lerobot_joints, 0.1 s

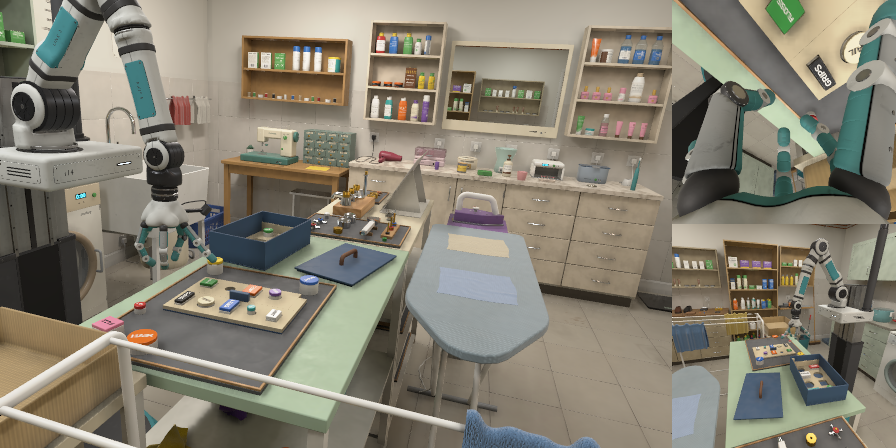R joints 2 28 137 -6 16 98, 404 -15 106, 0 -3 -100, -6 -100 3, 45, tips 0 -30 147, 110 -35 132, 18 24 147, -18 24 146, -112 -36 129. Torso joints 835. Base. Camera 1086 -906 519, -27 92 -27, 95 30 7
{"j1.pos": 1.5, "j2.pos": 27.6, "j3.pos": 136.9, "j4.pos": -5.9, "j5.pos": 15.7, "j6.pos": 97.9, "grip.pos": 28, "thumb_x.pos": 0.0, "thumb_y.pos": -30.5, "thumb_z.pos": 146.5, "index_x.pos": 110.2, "index_y.pos": -35.4, "index_z.pos": 131.7, "middle_x.pos": 17.6, "middle_y.pos": 24.4, "middle_z.pos": 146.7, "ring_x.pos": -18.0, "ring_y.pos": 24.5, "ring_z.pos": 146.2, "little_x.pos": -112.2, "little_y.pos": -36.4, "little_z.pos": 129.0, "t1.pos": 835.2, "forward.pos": 0.0, "left.pos": 0.0, "turn_left.pos": 0.0}

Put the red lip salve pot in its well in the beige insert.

{"j1.pos": 10.4, "j2.pos": 29.7, "j3.pos": 135.5, "j4.pos": -4.6, "j5.pos": 14.6, "j6.pos": 87.7, "grip.pos": 28, "thumb_x.pos": 0.0, "thumb_y.pos": -30.5, "thumb_z.pos": 146.5, "index_x.pos": 113.2, "index_y.pos": -36.5, "index_z.pos": 128.6, "middle_x.pos": 17.5, "middle_y.pos": 24.0, "middle_z.pos": 146.2, "ring_x.pos": -18.0, "ring_y.pos": 24.1, "ring_z.pos": 146.1, "little_x.pos": -112.3, "little_y.pos": -36.4, "little_z.pos": 129.0, "t1.pos": 835.1, "forward.pos": 0.0, "left.pos": 0.0, "turn_left.pos": 0.0}
